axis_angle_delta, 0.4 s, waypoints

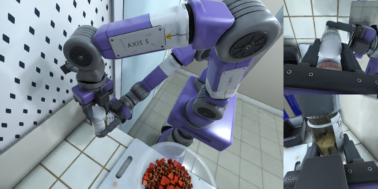R 352 458 125, 21 96 -18, 98 -21 0, 52. L 351 452 218, -1 1 -100, -19 -98 -1, 48. Camera 141 632 600, 25 -63 -73, -86 -49 13

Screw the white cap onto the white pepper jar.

right position: 0.0 0.0 0.0; rotation: 0.76 -0.39 0.51 0.1; gripper: 4.2
left position: 0.0 0.0 -0.5; gripper: 4.0
